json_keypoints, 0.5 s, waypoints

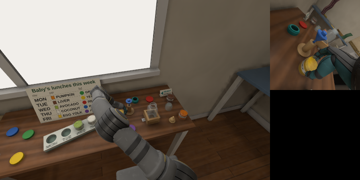R 502 124 50, -1 0 -100, -31 -95 0, 44, tips 13 10 104, 20 67 105, 6 67 105. Base. Camera 20 140 698, 71 -17 -69, -24 -97 0
{"arm": {"points": [502.9, 123.6, 170.1, 511.9, 154.2, 50.1, 492.3, 93.0, 50.2], "thumb": [12.6, 10.4, 104.4], "index": [19.9, 67.3, 105.3], "middle": [5.7, 67.2, 104.9]}, "base": [0.0, 0.0, 0.000]}

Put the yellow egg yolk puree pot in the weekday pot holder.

{"arm": {"points": [500.5, 134.9, 194.2, 504.1, 159.0, 74.1, 497.4, 109.7, 74.3], "thumb": [13.8, 30.9, 100.5], "index": [18.9, 54.9, 103.4], "middle": [5.5, 56.8, 102.3]}, "base": [0.2, -0.2, 0.000]}
